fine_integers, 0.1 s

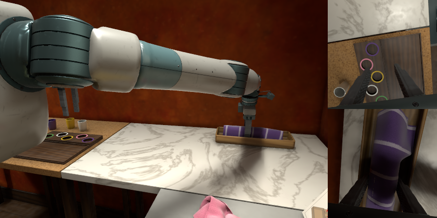R 789 -585 33, 24 0 -97, -97 -1 -24, 63. L 544 190 173, 0 0 -100, -100 0 0, 60. Base. Camera -255 -530 422, 92 31 -25, 31 -95 -4
78899,-58474,3315,-21061,20856,-2548,6313,54401,18952,17263,22151,-22249,30,5984,0,0,0

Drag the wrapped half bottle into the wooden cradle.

78770,-58381,3511,-21059,20857,-2557,5314,54375,18969,17277,22143,-22240,58,5984,-2,-8,1
